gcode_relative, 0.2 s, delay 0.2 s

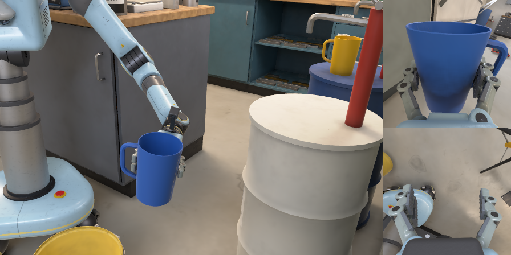R 485 -406 677, 0 0 -100, 0 -100 0, 104. L 588 469 662, 94 -33 -5, -32 -94 13, 92. Camera 1313 406 1106, -89 18 -42, 18 98 3

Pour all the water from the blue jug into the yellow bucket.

T2 G91 G1 X17.5 Y33.6 Z30.7 A1.4 B-0.9 C3.6 S82.4
